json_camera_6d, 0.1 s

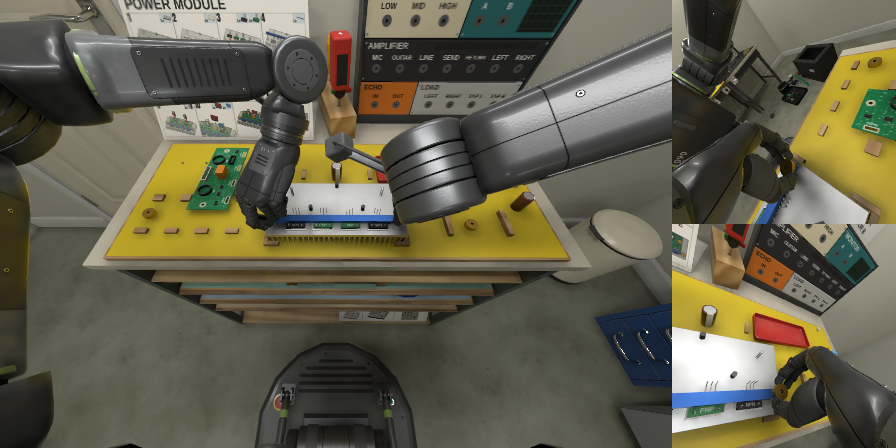R 121 -20 407, 0 53 85, 52 -72 45, 17, tips 15 30 124, 24 61 125, 6 64 125, -10 43 56, -22 42 51. L -119 -21 409, 1 54 84, 51 -72 46, 17, tips 15 -30 124, 24 -63 125, 7 -63 126, -10 -43 56, -22 -41 51. Base. Head 0 45. Camera 410, 0 -54 -84
{"right": {"position": [0.121, -0.020, 0.407], "rotation": [-0.855, -0.441, 0.274, 0.519, -0.725, 0.453], "gripper": 0.017, "thumb": [0.015, 0.030, 0.124], "index": [0.024, 0.061, 0.125], "middle": [0.006, 0.064, 0.125], "ring": [-0.010, 0.043, 0.056], "little": [-0.022, 0.042, 0.051]}, "left": {"position": [-0.119, -0.021, 0.409], "rotation": [-0.858, -0.430, 0.281, 0.514, -0.723, 0.461], "gripper": 0.017, "thumb": [0.015, -0.030, 0.124], "index": [0.024, -0.063, 0.125], "middle": [0.007, -0.063, 0.126], "ring": [-0.010, -0.043, 0.056], "little": [-0.022, -0.041, 0.051]}, "base": [0.000, 0.000, 0.000], "head": [0.000, 0.785]}

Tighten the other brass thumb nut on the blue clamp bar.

{"right": {"position": [0.121, -0.019, 0.407], "rotation": [-0.866, -0.423, 0.266, 0.499, -0.732, 0.464], "gripper": 0.018, "thumb": [0.015, 0.030, 0.124], "index": [0.024, 0.062, 0.125], "middle": [0.006, 0.065, 0.125], "ring": [-0.010, 0.042, 0.056], "little": [-0.021, 0.042, 0.051]}, "left": {"position": [-0.119, -0.021, 0.409], "rotation": [-0.867, -0.416, 0.273, 0.498, -0.730, 0.467], "gripper": 0.018, "thumb": [0.016, -0.030, 0.124], "index": [0.024, -0.064, 0.126], "middle": [0.007, -0.064, 0.125], "ring": [-0.010, -0.042, 0.056], "little": [-0.021, -0.040, 0.052]}, "base": [0.000, 0.000, 0.000], "head": [-0.001, 0.785]}
